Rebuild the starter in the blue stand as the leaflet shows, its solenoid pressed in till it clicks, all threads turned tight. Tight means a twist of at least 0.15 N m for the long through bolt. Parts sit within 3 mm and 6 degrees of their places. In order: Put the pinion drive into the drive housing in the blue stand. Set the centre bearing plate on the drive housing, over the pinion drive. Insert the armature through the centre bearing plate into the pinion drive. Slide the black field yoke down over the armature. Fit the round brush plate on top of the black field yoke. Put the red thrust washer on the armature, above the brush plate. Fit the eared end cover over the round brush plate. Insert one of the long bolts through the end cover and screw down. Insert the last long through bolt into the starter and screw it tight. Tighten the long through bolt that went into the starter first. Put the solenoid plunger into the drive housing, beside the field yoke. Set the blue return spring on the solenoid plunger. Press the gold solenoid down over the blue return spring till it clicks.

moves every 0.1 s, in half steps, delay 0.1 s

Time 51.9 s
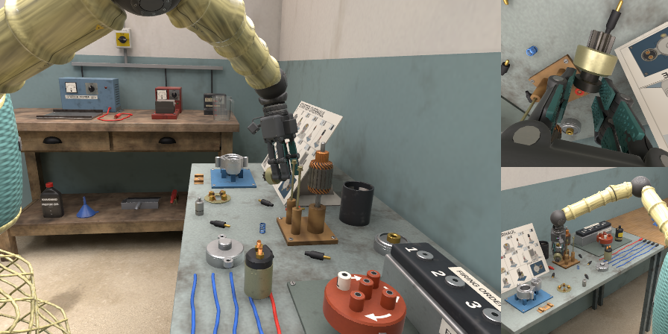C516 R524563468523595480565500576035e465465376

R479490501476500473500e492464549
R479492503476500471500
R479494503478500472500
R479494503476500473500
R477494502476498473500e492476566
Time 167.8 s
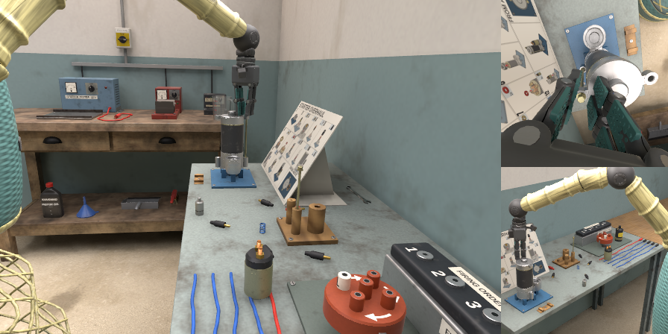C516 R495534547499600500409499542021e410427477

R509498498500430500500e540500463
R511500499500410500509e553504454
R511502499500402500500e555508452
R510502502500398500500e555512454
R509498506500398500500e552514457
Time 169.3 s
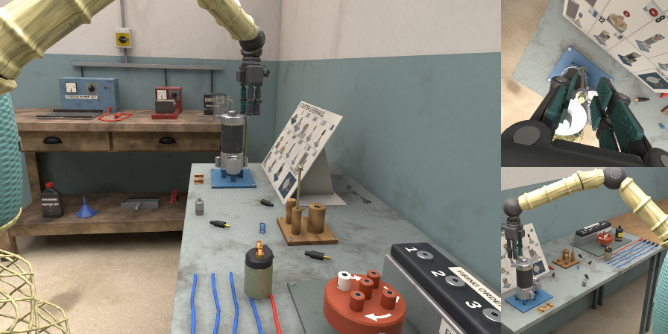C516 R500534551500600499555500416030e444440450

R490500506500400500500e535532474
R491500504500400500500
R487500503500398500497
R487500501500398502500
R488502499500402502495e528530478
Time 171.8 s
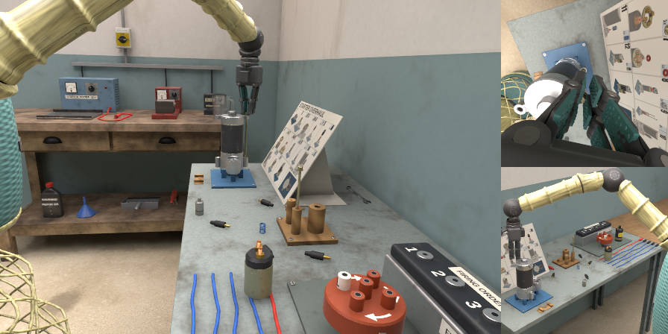C516 R499534552499600500588501453009e449444447

R506500491498600500500e465472524
R502500490498600500500e463470524
R500500490498600500500e463472526
R499500489498600500500e460472527
R497500489498602500500e457474531
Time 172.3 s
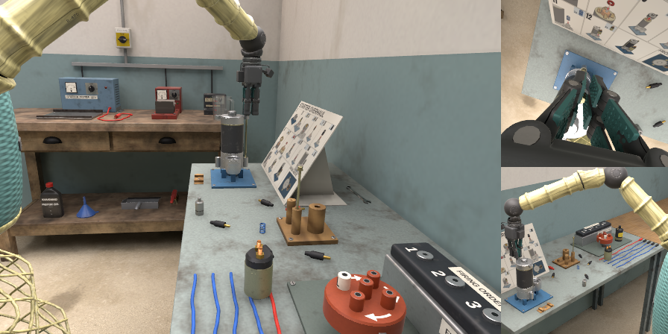C516 R500534550499600500514500401009e440437452

R494500490498600500500
R492500490498600501500
R492500492498600501500
R489500493498600500500e451482539
R489500495498600500500
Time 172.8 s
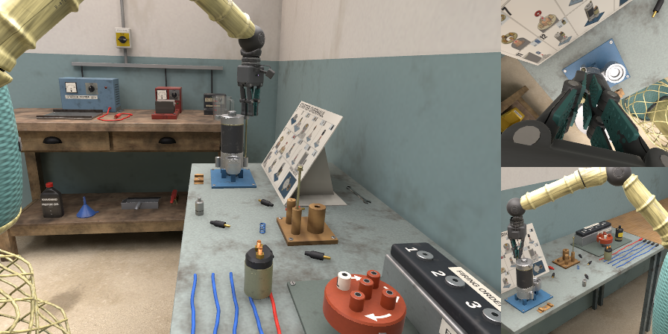C516 R499534547499600500428499431009e428430461

R488500499500600500500
R487500501500600500500
R487500503498596500500e451496546
R491500504498578501500e462500538
R493500504500556502500e472502530
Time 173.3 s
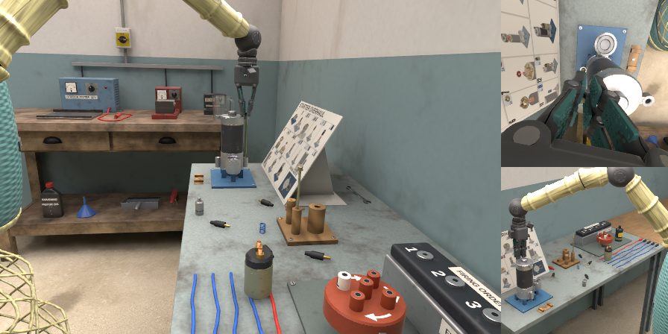C516 R497534546499600499402500518009e414427473

R495500503500530500500
R498500501500510500500
hold
hold
R500500502500500500513
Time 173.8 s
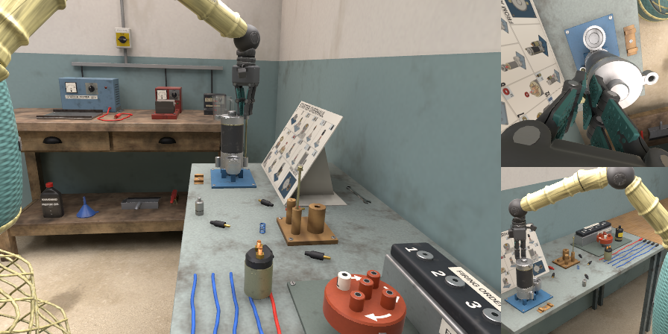C516 R496534546499600499410499544009e410427477

hold
hold
R500500500500498500500
hold
hold
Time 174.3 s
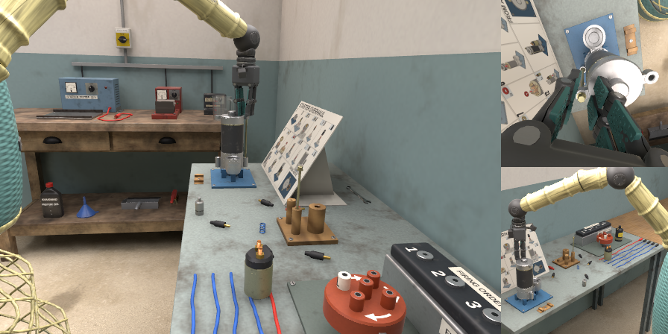C516 R496534547499600499410499543022e410427477

R499482498
R501466496
R503466486500494500500
R508480475500484500500
R516496454500472500500
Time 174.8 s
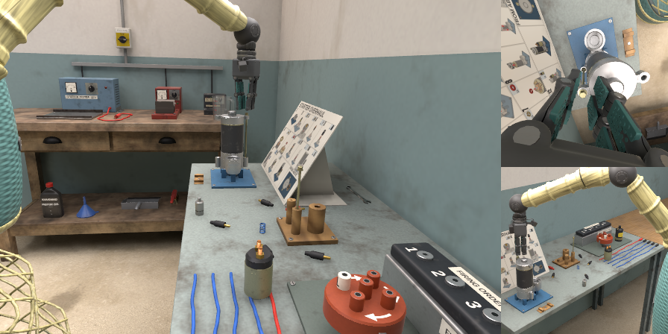C516 R496529545499600499408500540022e409425475

R523504434500462500503e530480439
R527506416500454500503e540480421
R530506404500448500500
R533508401500444500500
R533510401500444500500
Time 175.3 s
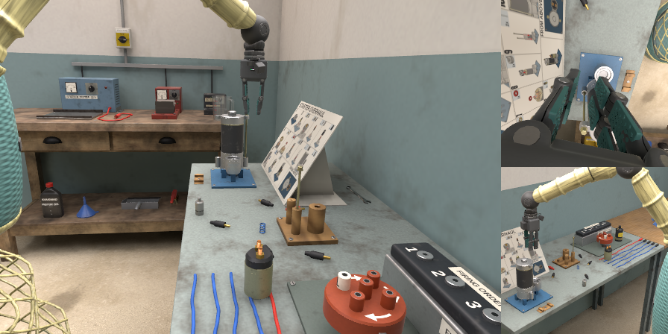C516 R503530524499600500400499500025e417420458

R533510401500444500500e545492404
R533508401500444500500e543498402
R533508401498444500500e541502403
R533508401498446500503
R533508401498446500500
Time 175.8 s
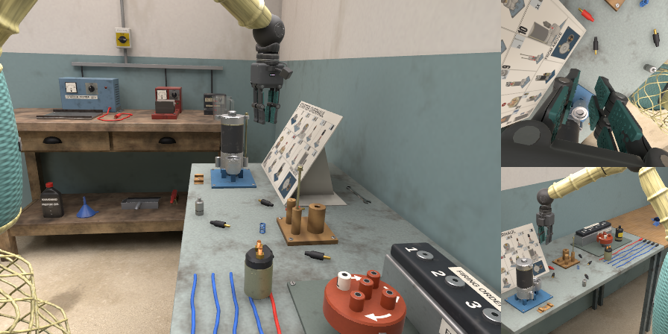C516 R512532497499600500414499449025e428419432

R531510401500444502500
R533510403500444500500e534520399
R535508404498444500500e530524398
R533508401498444500500e525526401
R531508403500444500500e520528402
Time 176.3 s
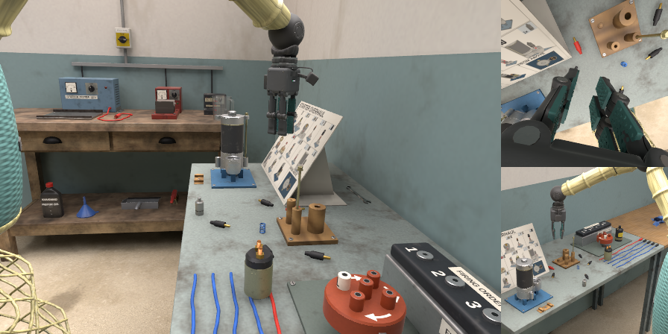C516 R521535470499600500451499413028e437423404

R531508403500446500500e518532403
R532508405498446500503e517536409
R531508411498450500500e513536417
R525508424498456500500
R518510445498466500500
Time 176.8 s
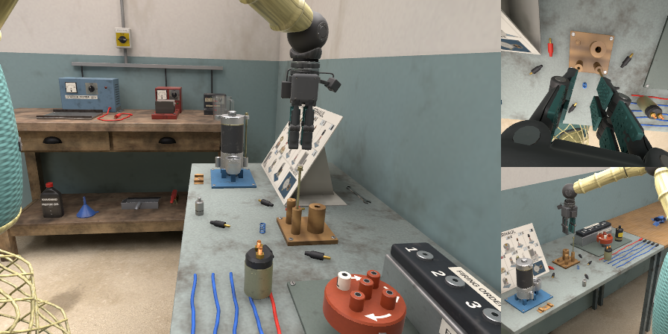C516 R530537444499600500498500400031e442432378

R511516466500476500500
R507522481500488500500
R502526490
R500516498
hold
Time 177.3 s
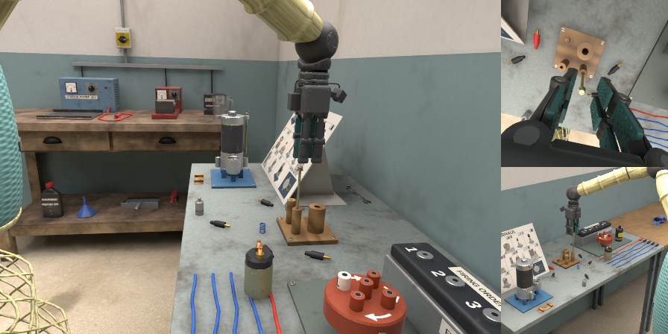C516 R532543437499600500514500401031e444437370

R498498501
hold
R500502500
R500512500498498500500
R498522501
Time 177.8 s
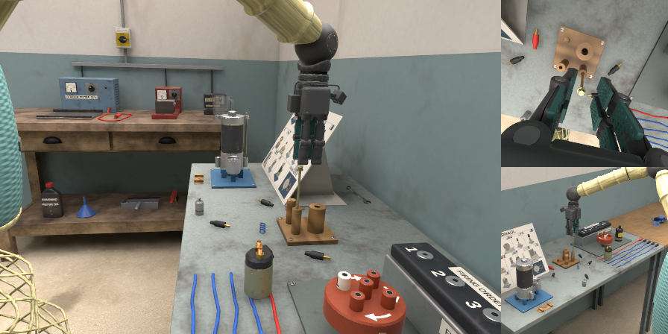C516 R533544436499600500514500401031e444437370

R498524501e507510498
R498518501
hold
R500500502500500498500
R500498502500500498469
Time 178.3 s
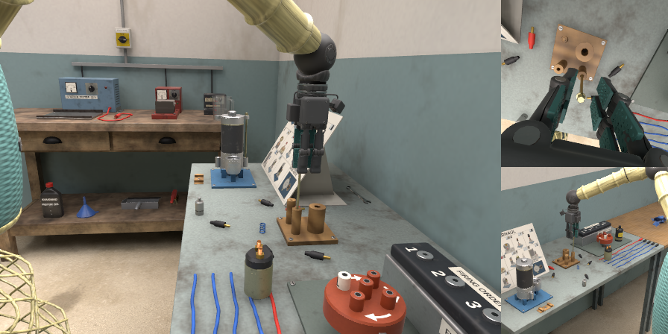C516 R532548437499600499514499401031e445439371

hold
hold
hold
hold
hold
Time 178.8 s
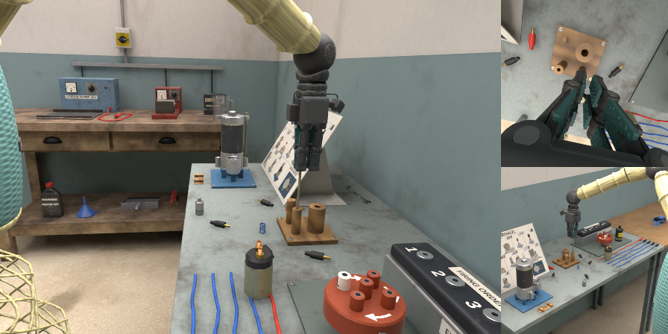C516 R532548437500600499514499401009e445439371

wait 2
R498476501
R498450501
R498424501e481480493
R498412501e477478492
R497404503e474474498
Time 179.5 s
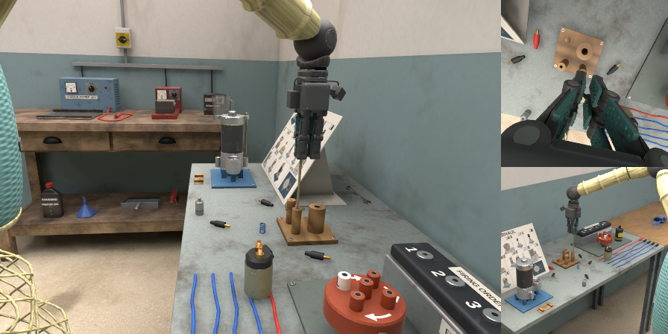C516 R532539437500600499514499401009e442436370

R496402509e474472504
R489412520e479474511
R485428527500498500500
R483450529500488500500
R483464529500476500500
